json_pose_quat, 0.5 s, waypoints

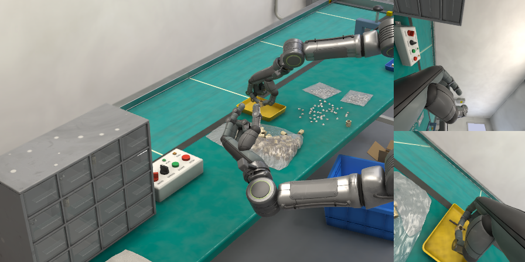R 554 -685 28, -3 -1 -100, 81 -59 -2, 2, tips 21 40 128, 22 67 130, 8 53 75, -12 52 66, -26 49 61. L 654 -106 318, -33 -69 64, -74 62 28, 15, tips 18 -32 148, 18 -79 149, 7 -52 88, -12 -48 78, -26 -47 71. Camera 778 1273 1050, 0 -87 -50, -100 1 -3
{"right": {"position": [0.554, -0.685, 0.028], "rotation": [0.003, -0.892, -0.452, 0.013], "gripper": 0.002, "thumb": [0.021, 0.040, 0.128], "index": [0.022, 0.067, 0.130], "middle": [0.008, 0.053, 0.075], "ring": [-0.012, 0.052, 0.066], "little": [-0.026, 0.049, 0.061]}, "left": {"position": [0.654, -0.106, 0.318], "rotation": [0.844, 0.289, -0.309, 0.330], "gripper": 0.015, "thumb": [0.018, -0.032, 0.148], "index": [0.018, -0.079, 0.149], "middle": [0.007, -0.052, 0.088], "ring": [-0.012, -0.048, 0.078], "little": [-0.026, -0.047, 0.071]}}

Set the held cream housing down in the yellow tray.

{"right": {"position": [0.555, -0.683, 0.006], "rotation": [0.000, -0.892, -0.453, 0.012], "gripper": 0.000, "thumb": [0.022, 0.046, 0.125], "index": [0.023, 0.060, 0.126], "ring": [-0.012, 0.051, 0.066], "little": [-0.025, 0.048, 0.062]}, "left": {"position": [0.654, -0.106, 0.319], "thumb": [0.017, -0.032, 0.148], "index": [0.018, -0.078, 0.149], "little": [-0.025, -0.047, 0.071]}}
